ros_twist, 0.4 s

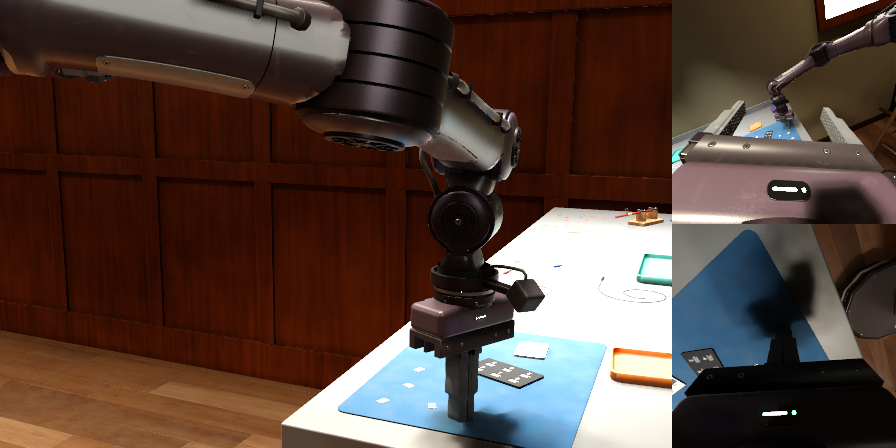R 555 -389 12, 0 0 -100, -94 35 0, 0. L 520 45 401, -10 -99 -7, -92 12 -38, 110. Camera -146 -679 340, 83 53 -17, 54 -84 0

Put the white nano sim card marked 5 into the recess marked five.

right_twist: {linear: {x: 0.004, y: -0.001, z: 0.027}, angular: {x: -0.01, y: -0.02, z: -0.20}}
right_gripper: {position: 0.000}
left_twist: {linear: {x: 0.002, y: -0.001, z: -0.001}, angular: {x: 0.00, y: 0.00, z: 0.00}}
left_gripper: {position: 0.110}
